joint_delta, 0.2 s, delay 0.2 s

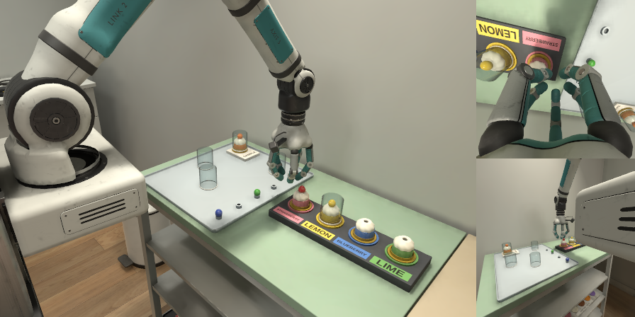R joints 3 37 104 0 39 -60, 587 -32 110, 0 0 -100, 56 83 0, 30, tips 0 -23 146, 22 -7 146, 14 19 146, -13 19 147, -22 -7 147. Torso joints 725. Base. Camera -28 -618 581, 54 71 -45, 80 -60 0

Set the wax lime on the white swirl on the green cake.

R414501555501444585500t500500500i500500500m500500500r499499500l500500500 B500500500
